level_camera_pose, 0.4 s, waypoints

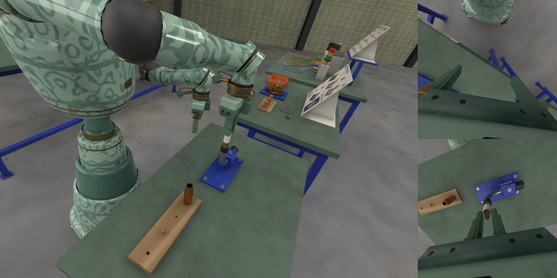R 113 340 535, 0 100 0, 53 0 85, 19. L 17 481 780, 0 100 0, 11 0 99, 110. Base. Camera 1376, 8 58 81, 99 -14 0
R528585384500600500553500585019 L504620445500600500511500599110 B500500500

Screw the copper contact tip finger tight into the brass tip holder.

R528585384500600500467500594019
